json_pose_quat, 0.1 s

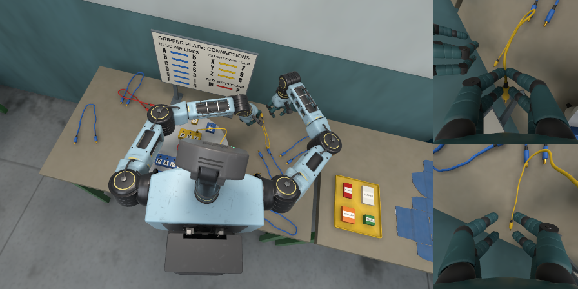R 545 -335 930, -5 -4 -100, -30 95 -2, 23, tips 19 -20 131, 19 19 131, -19 20 131, -19 -20 131. L 492 -209 954, 30 -40 -87, -63 60 -50, 0, tips 19 7 131, 19 -8 131, -19 -11 131, -19 11 131. Base. Camera -110 12 1939, 42 -5 -91, 2 -100 7
{"right": {"position": [0.545, -0.335, 0.930], "rotation": [0.027, 0.154, -0.988, 0.016], "gripper": 0.023, "thumb": [0.019, -0.020, 0.131], "index": [0.019, 0.019, 0.131], "middle": [-0.019, 0.020, 0.131], "ring": [-0.019, -0.020, 0.131]}, "left": {"position": [0.492, -0.209, 0.954], "rotation": [0.063, -0.371, 0.892, -0.252], "gripper": 0.000, "thumb": [0.019, 0.007, 0.131], "index": [0.019, -0.008, 0.131], "middle": [-0.019, -0.011, 0.131], "ring": [-0.019, 0.011, 0.131]}, "base": [0.000, 0.000, 0.000]}

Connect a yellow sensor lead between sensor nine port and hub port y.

{"right": {"position": [0.576, -0.310, 0.881], "rotation": [0.005, 0.117, -0.993, 0.003], "index": [0.019, 0.020, 0.131]}, "left": {"position": [0.492, -0.210, 0.954], "thumb": [0.019, -0.018, 0.116], "index": [0.019, 0.027, 0.107], "middle": [-0.019, 0.022, 0.109], "ring": [-0.019, -0.022, 0.110]}}
